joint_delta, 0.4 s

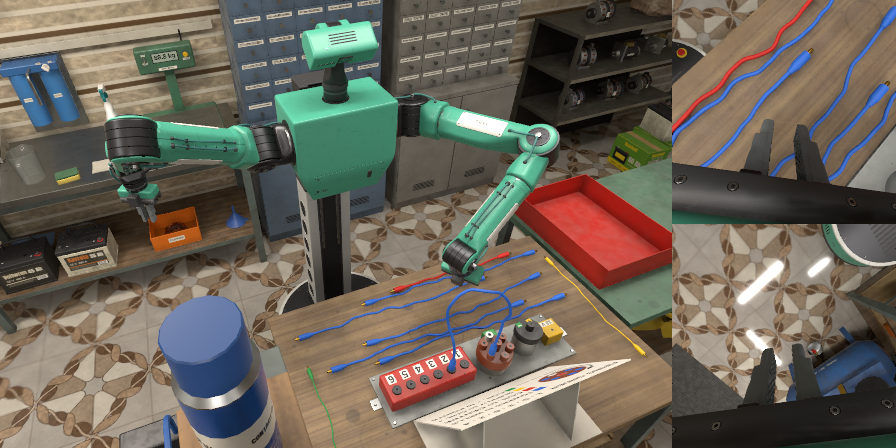R joints 136 45 77 126 75 55 40, -38 -618 239, 1 0 -100, 50 87 0, 17. L joints 96 31 -124 104 95 -87 13, 486 234 111, -27 40 -87, 83 56 0, 22. Torso joints 701. Base. Camera 1209 -430 1128, -72 26 -65, 36 93 -3

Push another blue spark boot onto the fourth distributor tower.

R498501501501502500498500 L473462436560369432414500 T501 B500500500
